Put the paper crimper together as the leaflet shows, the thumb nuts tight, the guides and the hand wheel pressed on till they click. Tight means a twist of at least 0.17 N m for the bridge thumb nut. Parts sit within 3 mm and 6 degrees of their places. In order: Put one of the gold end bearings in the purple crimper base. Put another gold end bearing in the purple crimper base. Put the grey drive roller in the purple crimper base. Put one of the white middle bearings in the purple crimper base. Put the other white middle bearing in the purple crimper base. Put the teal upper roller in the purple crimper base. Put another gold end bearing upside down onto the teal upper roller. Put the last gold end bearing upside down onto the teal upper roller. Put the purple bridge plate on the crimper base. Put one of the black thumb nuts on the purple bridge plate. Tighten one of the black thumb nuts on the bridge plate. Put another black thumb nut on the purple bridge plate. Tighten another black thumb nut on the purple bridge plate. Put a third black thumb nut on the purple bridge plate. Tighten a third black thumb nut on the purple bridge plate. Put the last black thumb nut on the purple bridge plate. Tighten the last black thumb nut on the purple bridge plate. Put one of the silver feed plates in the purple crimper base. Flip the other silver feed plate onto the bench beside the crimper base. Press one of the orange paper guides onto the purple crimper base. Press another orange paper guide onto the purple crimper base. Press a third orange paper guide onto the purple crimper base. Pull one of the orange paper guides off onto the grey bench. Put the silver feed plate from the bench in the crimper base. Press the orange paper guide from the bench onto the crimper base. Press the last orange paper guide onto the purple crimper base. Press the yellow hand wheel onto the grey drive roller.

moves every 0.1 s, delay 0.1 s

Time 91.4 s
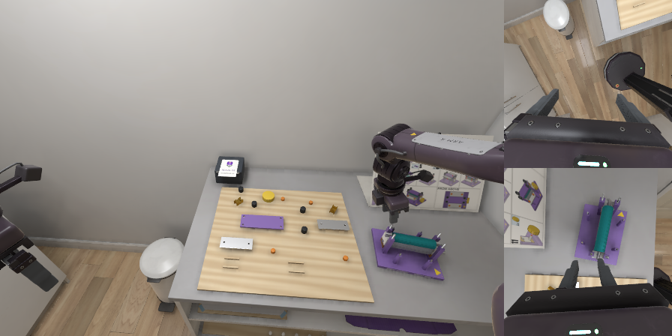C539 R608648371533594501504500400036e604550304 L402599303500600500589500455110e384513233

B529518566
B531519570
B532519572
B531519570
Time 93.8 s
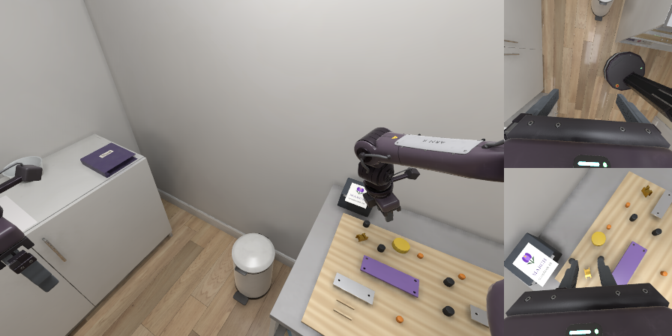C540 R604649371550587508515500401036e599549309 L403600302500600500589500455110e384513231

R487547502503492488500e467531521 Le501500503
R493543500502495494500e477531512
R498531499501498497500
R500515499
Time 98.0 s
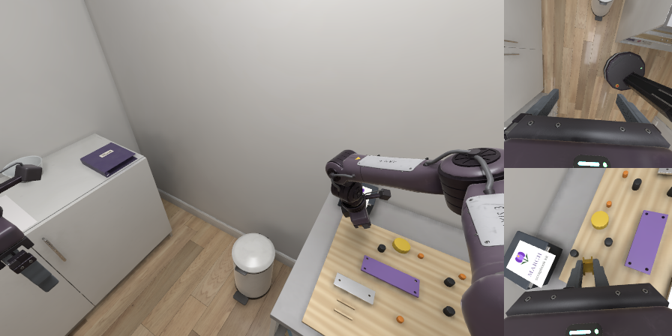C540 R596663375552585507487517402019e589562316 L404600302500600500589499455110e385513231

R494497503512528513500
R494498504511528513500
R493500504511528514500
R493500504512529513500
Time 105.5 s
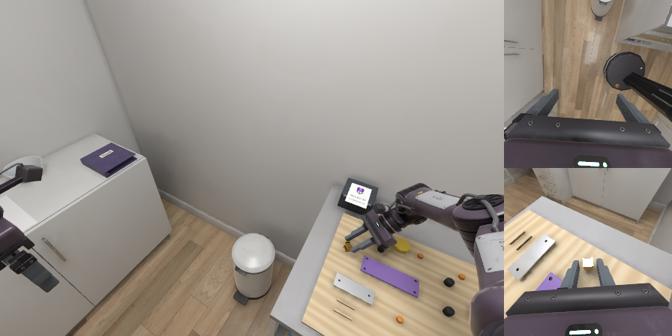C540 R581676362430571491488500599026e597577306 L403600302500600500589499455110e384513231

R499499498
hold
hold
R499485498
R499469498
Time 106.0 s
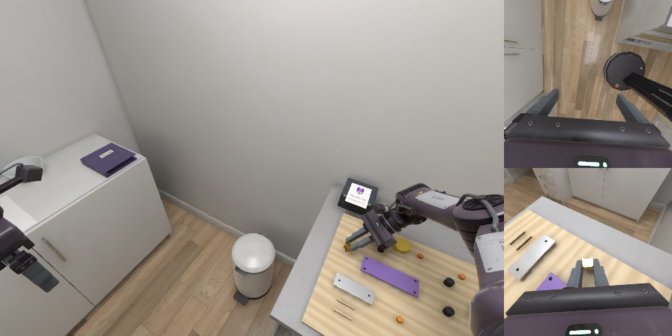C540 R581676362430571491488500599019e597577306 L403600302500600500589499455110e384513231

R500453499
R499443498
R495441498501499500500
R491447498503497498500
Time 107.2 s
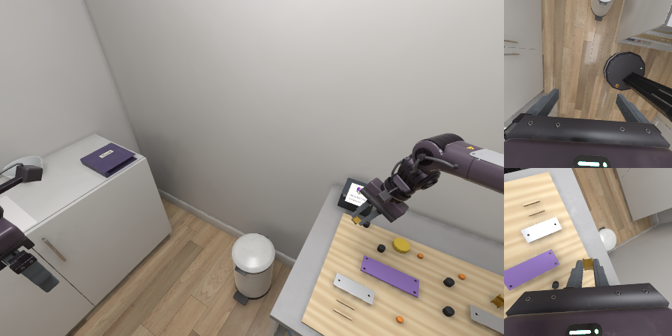C540 R579643363464593511437468571019e617554287 L403600302500600500589499455110e384513231

R499497503522481484500
R498497503522481484500
R498497503522481483500
R497496503522481483500e505508481
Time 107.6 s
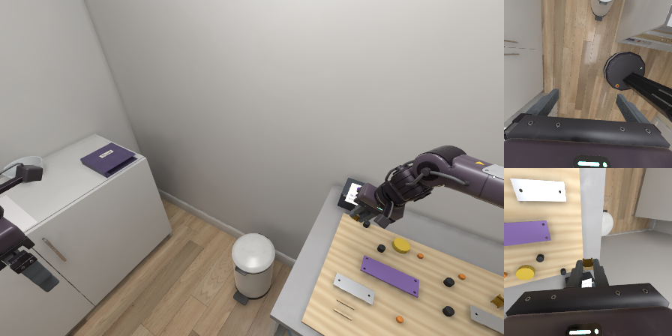C540 R578643365481592534413469538019e621556278 L403600302500600500589499455110e384513231

R496496503522481484500e505510479
R496495503521481484500
R496495502520482485500
R496497501518484487500
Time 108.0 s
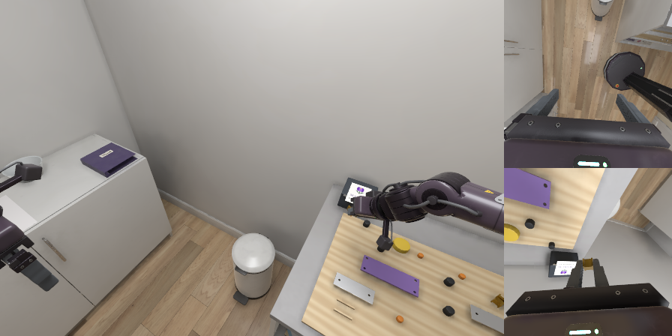C540 R577641367490581558401486502019e624559269 L403600302500600500589499455110e384512231

R496497501513488491500
R497498500508493494500
R499499499504497497500
hold
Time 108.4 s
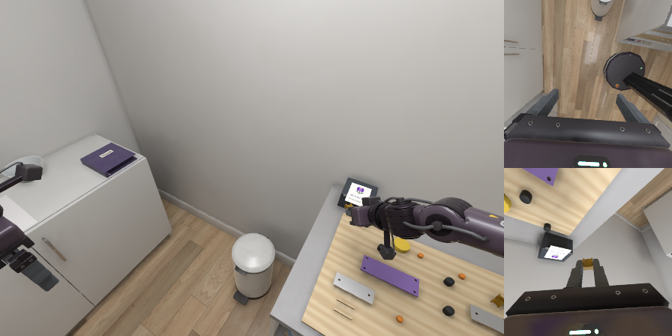C540 R576640368490571570401500486019e625560263 L403600302500600500589499455110e384512232

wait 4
R500499499
hold
hold
hold
B500500498
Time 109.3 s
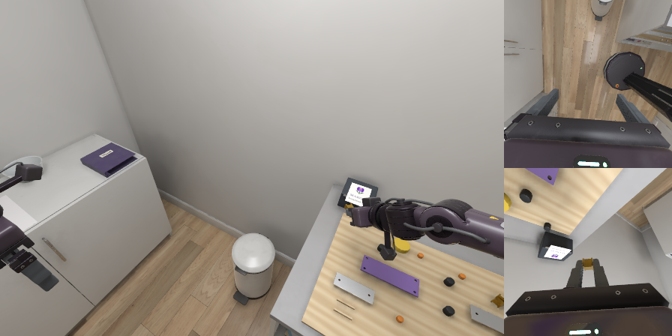C540 R576640368490571570401500486019e625560263 L403600302500600500589499455110e384512231

B501499490
B502497480
B502496469
B503494459
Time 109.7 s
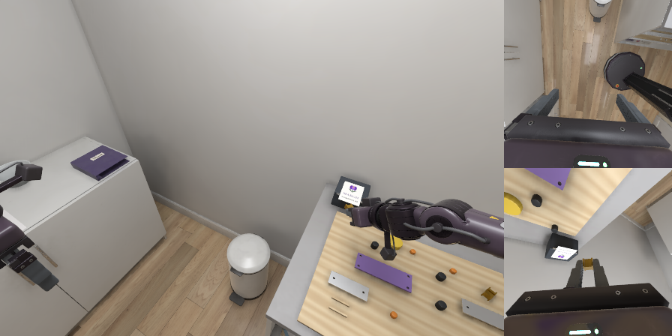C540 R576640368490571570401500486019e625560265 L404600302501600500589499455110e385513230

B504493450
B505492443
B505491436
B505491430
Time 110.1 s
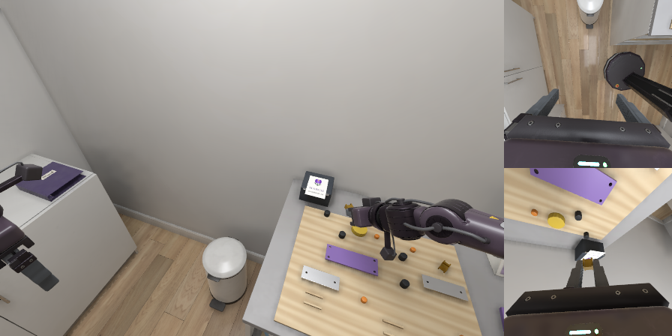C540 R576640368490571570401500486019e624560266 L403600302500600500589499455110e384513228

B505490426
B505489423
B506489421
B506490421
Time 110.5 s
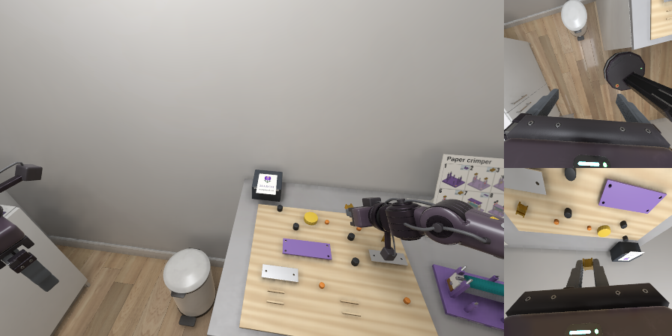C540 R576640368490571570401500486019e624560266 L403600302500600500589499455110e384512227

B505490423
B505490427
B505490432
B505491438
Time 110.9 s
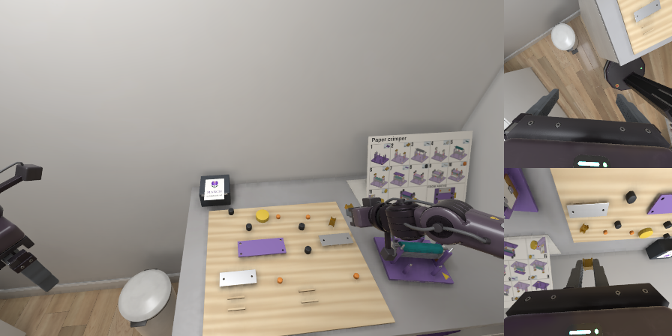C540 R576640368490571570401500486019e624560265 L403600302500600499589499455110e384512228

B504492444
B504494452
B503495462
B502496472
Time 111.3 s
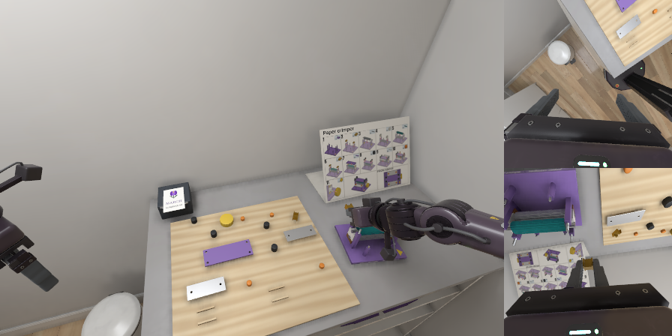C540 R576640368490571570401500486019e624560264 L403599302500600499589500455110e384512229

B501498481
hold
hold
hold
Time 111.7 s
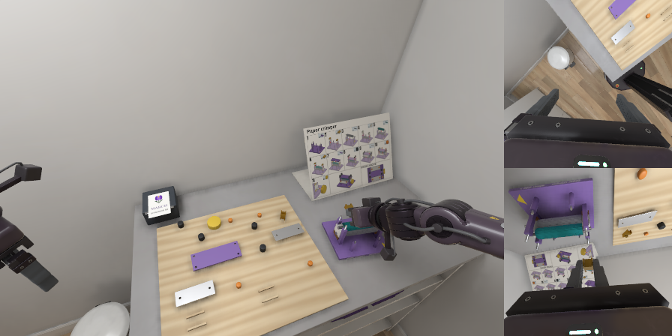C540 R575640368490571570401500486019e625560263 L403600302500600500589500455110e384513231

hold
hold
hold
hold
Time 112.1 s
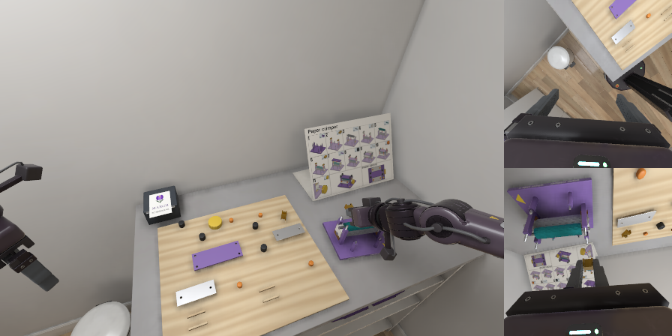C540 R576640368490571570401500486019e625560263 L403600302500600500589499455110e385512231

hold
hold
R499511502
R499523505501499500500e495492527
R499527504e494492528
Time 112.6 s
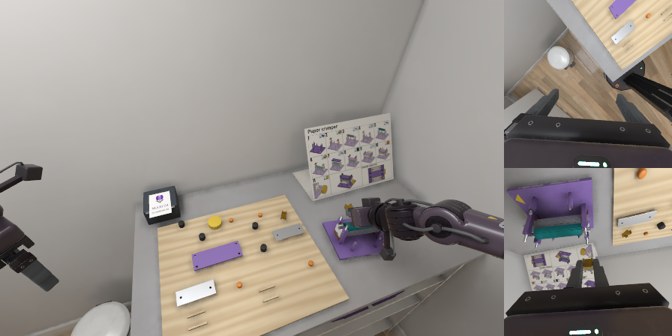C540 R576642369490571570401500486019e625559265 L403600302500600500589500455110e385513232

R499524500
R499513498
hold
hold
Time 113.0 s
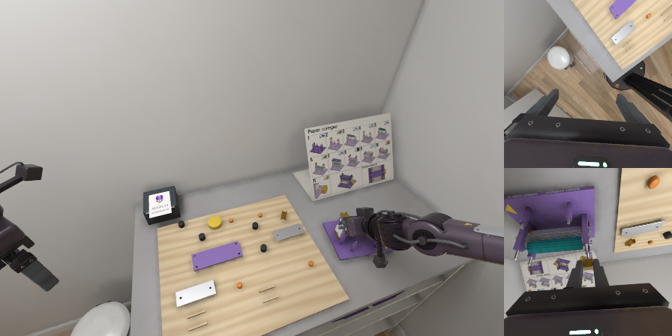C540 R576652370489571570401500485019e623557273 L403600302500600499589499455110e384512231

hold
hold
hold
hold
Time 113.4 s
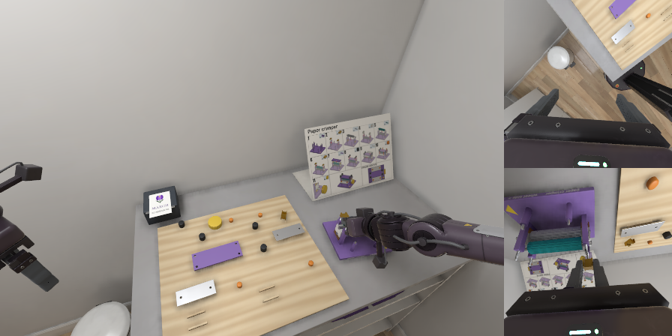C540 R576652370489570570401500485019e623557273 L403600302500600500589500455110e384513232

R500499499
hold
hold
R500503498500500499500
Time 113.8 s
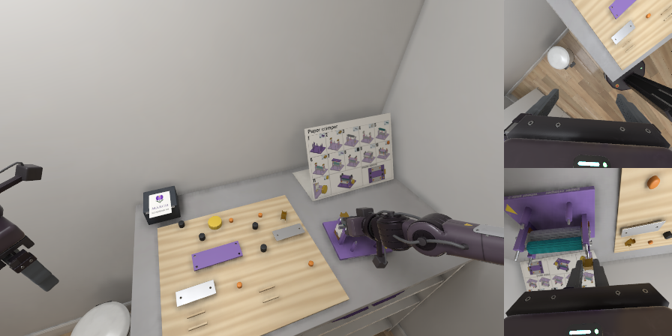C540 R576652370489571570401500485019e623557273 L403600302500600500589499455110e384512231

R500508498
R500510498
R500510499
R500509499
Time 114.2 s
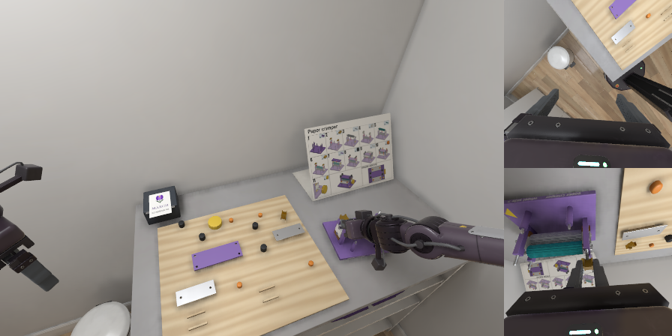C540 R576656370490571570401501485019e622558275 L403600302500600500589499455110e384512231

R499506498
R499503498500500500500
R500501498
R500501499
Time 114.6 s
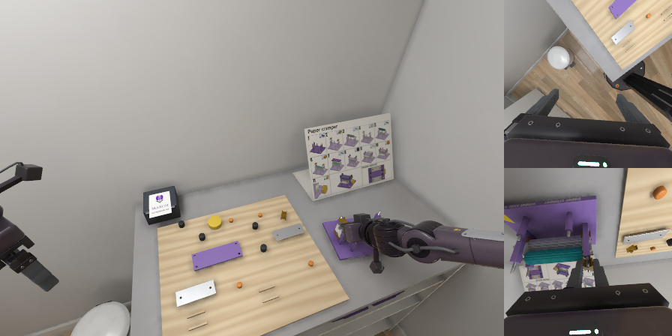C540 R576659370490571570401501485019e621558278 L403600302500600500589499455110e384512231

R500502499
hold
R500502498
hold
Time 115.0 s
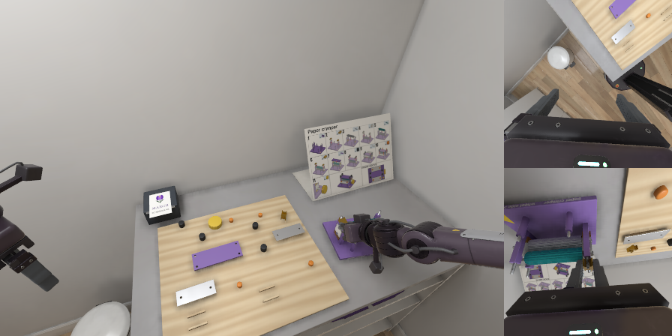C540 R576659370490570570401501485019e621558279 L403600302500600500589499455110e385513232

hold
R500502497498500499500
R500501497
R500501496498500500500
R500502496
